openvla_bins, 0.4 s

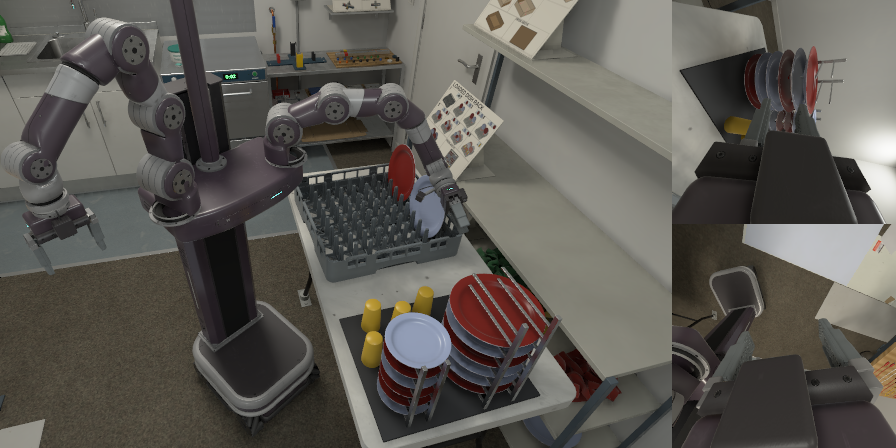R -546 64 898, -3 77 64, -70 44 -56, 94. L 378 7 1276, 26 86 -44, -20 -40 -89, 37. Base. Camera 1083, 3 -76 -65

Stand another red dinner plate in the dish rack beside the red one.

128 128 128 128 128 128 255 115 175 72 99 99 148 100 128 128 128
